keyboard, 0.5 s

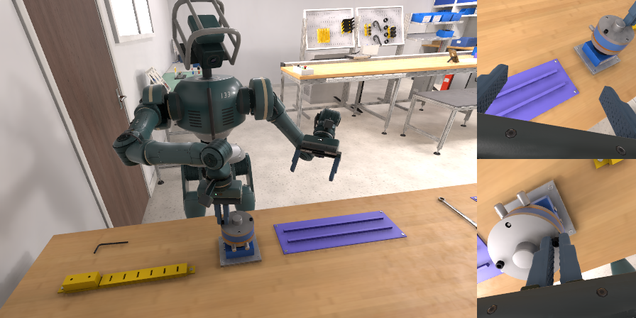R -63 473 508, 0 100 0, -100 0 8, 8. L 213 410 639, -41 58 -71, -86 1 51, 110. Base. Camera 604, -2 48 87, 100 4 0

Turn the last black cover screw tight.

R> d1 e59 x8
